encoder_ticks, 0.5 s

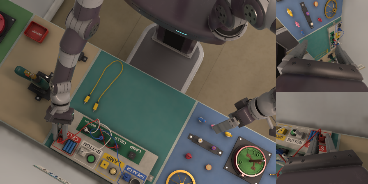R joints 5 67 64 12 -61 -24 -139, 656 -164 63, 73 29 -61, 37 -93 1, 26. L joints 53 28 14 126 72 37 119, 340 346 259, 45 -36 -82, 73 -38 57, 94. Torso joints 826. Base. Camera 606 147 1385, -19 -10 -98, -48 87 1
2109,2815,2772,2189,1357,1772,462,26,2652,2368,2212,3480,2872,2471,3400,94,826,0,0,2048

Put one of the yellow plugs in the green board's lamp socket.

2114,2744,2849,2202,1376,1762,456,26,2652,2368,2213,3479,2873,2471,3400,94,826,0,0,2048
